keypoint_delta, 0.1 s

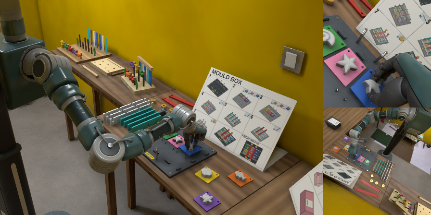R 135 789 1070, 0 100 1, 57 -1 82, 15, tips 15 30 124, 24 59 126, 6 60 125, -10 43 55, -22 42 50. Base. Camera 833, 1 50 87, 100 -2 0

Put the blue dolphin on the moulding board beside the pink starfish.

R501504499507500513491500489t503518494i498490497m500493497r500500500l501499500 B500500500
